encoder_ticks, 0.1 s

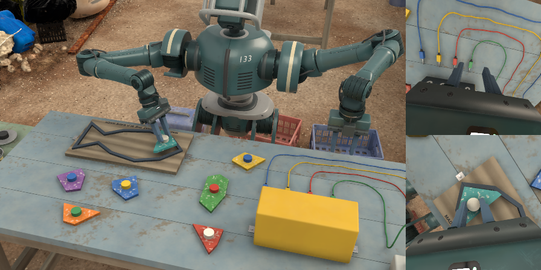R joints 79 70 -73 138 -88 75 -1, 335 -174 71, 14 35 -93, 93 -37 0, 28. L joints -10 116 16 106 -64 87 -159, 378 410 166, 0 0 -100, 0 100 0, 44. Torso joints 289. Base. Camera 1480 287 980, -77 -22 -59, -27 96 -1
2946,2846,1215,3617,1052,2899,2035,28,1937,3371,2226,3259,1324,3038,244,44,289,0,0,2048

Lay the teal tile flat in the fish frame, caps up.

2938,2847,1211,3617,1043,2893,2033,1,1937,3371,2226,3259,1323,3038,245,44,289,0,0,2048
